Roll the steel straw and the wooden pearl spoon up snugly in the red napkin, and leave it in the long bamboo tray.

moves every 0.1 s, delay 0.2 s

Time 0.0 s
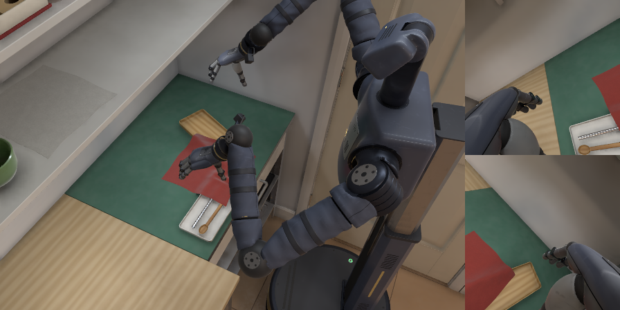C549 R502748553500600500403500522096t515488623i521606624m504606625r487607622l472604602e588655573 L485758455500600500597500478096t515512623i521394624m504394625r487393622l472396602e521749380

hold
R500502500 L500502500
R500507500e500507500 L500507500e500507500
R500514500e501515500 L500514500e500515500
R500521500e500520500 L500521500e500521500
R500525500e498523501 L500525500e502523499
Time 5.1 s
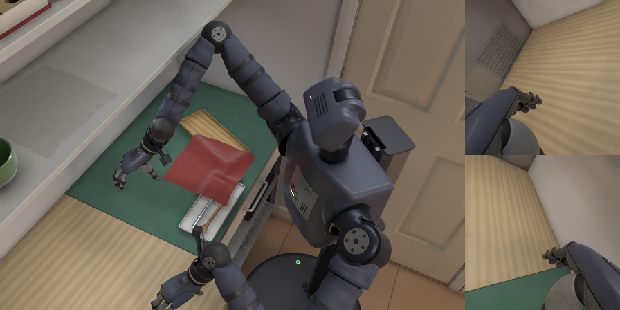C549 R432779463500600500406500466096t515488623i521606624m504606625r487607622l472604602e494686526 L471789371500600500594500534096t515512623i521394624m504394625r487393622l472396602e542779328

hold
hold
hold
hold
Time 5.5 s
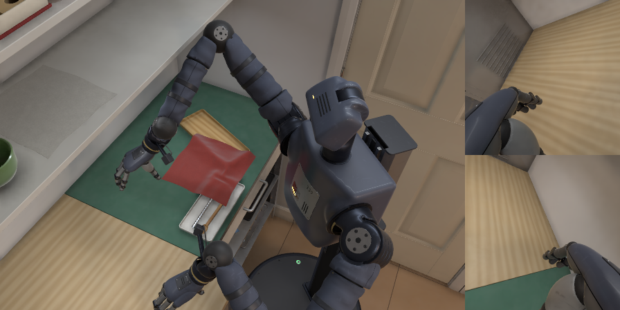C549 R432779463500600500406500466096t515488623i521606624m504606625r487607622l472604602e495686526 L471789372500600500594500534096t515512623i521394624m504394625r487393622l472396602e542779328

hold
Li501500500r500511501l500502501
Li502500500m501500500r500542494l502524507
Li502500500m502500500r502563467l506554496
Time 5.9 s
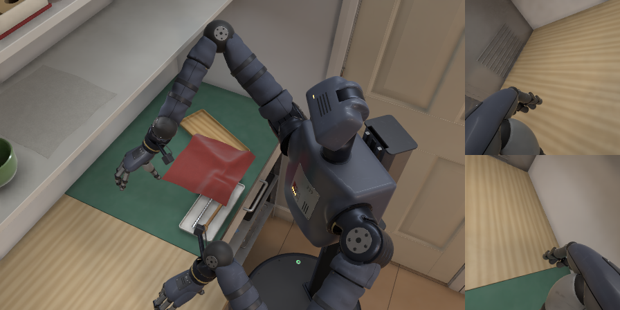C549 R433779463500600500406500466096t515488623i521606624m504606625r487607622l472604602e495686527 L471789372500600500594500534096t515512623i521394624m504394625r487393622l472396602e542779328

Lr503551448l507561468
Ll505539455
Ll501511465
Ll500499484
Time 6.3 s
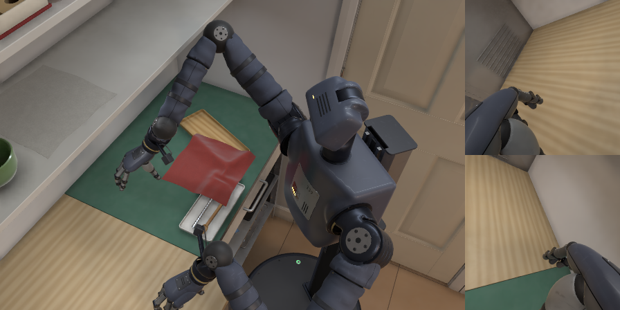C549 R433779463500600500406500466096t515488623i521606624m504606625r487607622l472604602e495686527 L471789372500600500594500534096t515512623i523394624m506394625r490460581l478459587e542779328

Lr500499495l500499494
hold
Ri501500500r500489501l500498501
Ri502500500m501500500r500458494l502476507
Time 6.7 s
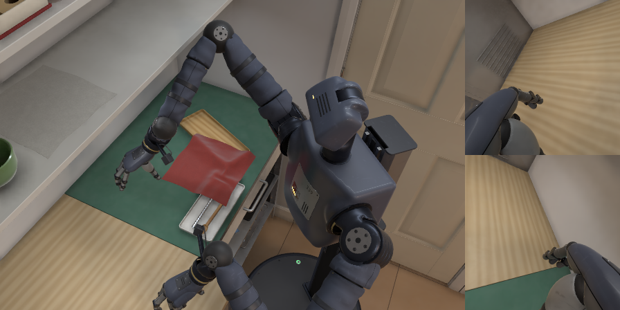C549 R433779463500600500406500466096t515488623i521606624m504606625r487607622l472604602e495686527 L471789372500600500594500534096t515512623i523394624m506394625r490460568l478461561e542779328

Ri502500500m502500500r502437467l506446496
Rm502500500r503449447l507439468
Rr502477457l505461455
Rl501489465
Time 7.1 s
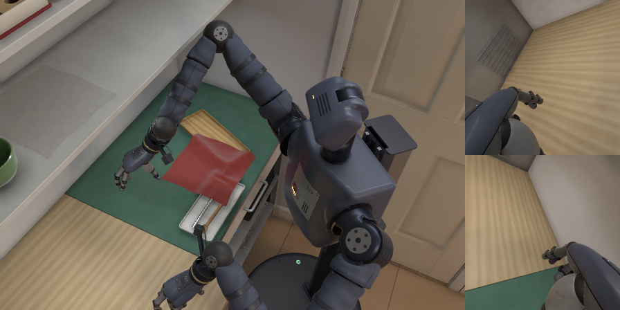C549 R432779463500600500406500466096t515488623i523605624m505606625r488550603l476563606e495686527 L471789372500600500594500534096t515512623i523394624m506394625r490460566l478461560e542779328

Rr500500496l500500486
Rr500500498l500502495
R500500501r500500498l500501497
R499499505500501500500r500500498
